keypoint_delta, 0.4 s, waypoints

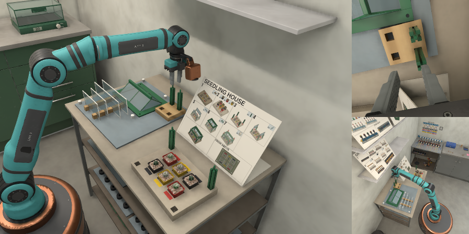R 26 664 1190, 0 100 0, 77 0 64, 34. Base. Camera 865, 2 60 80, 100 -4 0

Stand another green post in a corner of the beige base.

R487526546499501501499501501 B500500500
